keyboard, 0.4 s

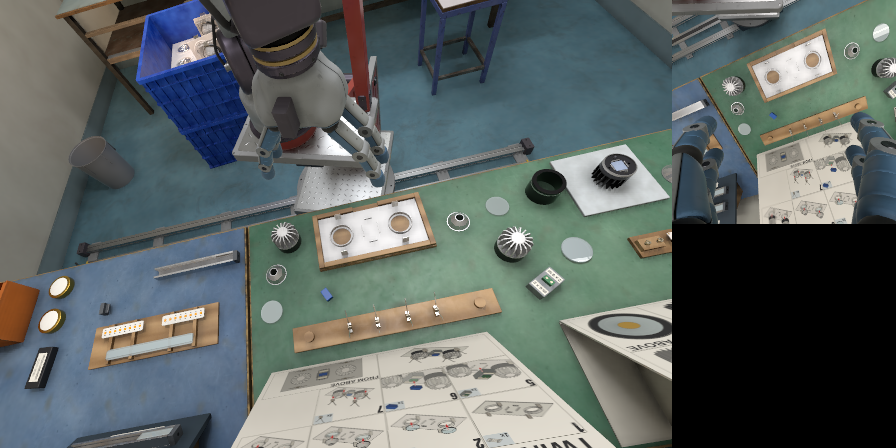R -72 317 264, 0 100 0, 98 0 -20, 126, tips 18 -74 147, 18 74 147, -18 74 147, -18 -74 147. Base. Camera 655, -15 87 47, 99 17 0

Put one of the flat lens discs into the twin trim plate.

B -47 121 -7.8
